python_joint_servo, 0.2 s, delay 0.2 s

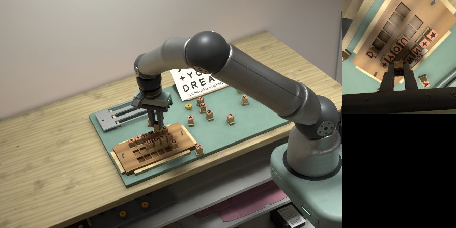R joints 8 44 -56 106 44 56 53, 370 -377 99, 0 0 -100, 69 -72 0, 17. Torso joints 513. Base. Camera 726 836 1107, -25 -75 -61, -91 40 -12
arm.servo_j([0.142, 0.761, -0.975, 1.842, 0.760, 0.970, 0.921])
arm.gripper.move(0.017)
torso.move(0.513)
base.move(0.000, 0.000, 0.000)

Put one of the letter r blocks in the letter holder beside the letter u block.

arm.servo_j([0.011, 0.900, -1.084, 1.747, 0.901, 1.083, 1.593])
arm.gripper.move(0.000)
